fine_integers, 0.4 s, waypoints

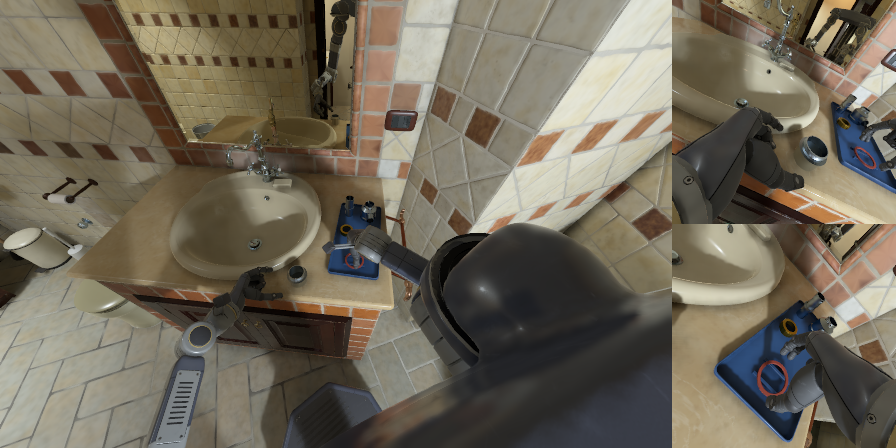R 409 -334 50, 0 0 -100, 87 -49 0, 69, tips 15 5 125, 24 88 125, 6 89 126, -10 41 66, -21 39 60. L 466 -72 52, -11 -86 -50, -99 13 0, 55, tips 15 1 125, 15 -94 125, 7 -44 74, -10 -40 66, -22 -39 60. Base. Head -35 48. Camera 97 -47 671, 55 -38 -75, -57 -82 0
40868,-33364,4978,27097,15892,-16,6881,1465,488,12471,2376,8845,12537,600,8892,12560,-970,4072,6569,-2130,3863,5992,46626,-7231,5228,14649,-16652,8420,5452,1528,69,12463,1497,-9406,12542,660,-4360,7394,-994,-4027,6603,-2167,-3884,6001,0,0,0,-6038,8396

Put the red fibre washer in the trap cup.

40823,-33725,4960,27120,15843,-39,6878,1462,518,12473,2373,8902,12530,599,8910,12562,-972,4075,6567,-2097,3911,5959,46642,-7213,5203,14646,-16646,8424,5478,1534,73,12460,1504,-9463,12529,661,-4360,7404,-998,-4029,6606,-2146,-3885,6012,-6,-1,1,-6035,8395
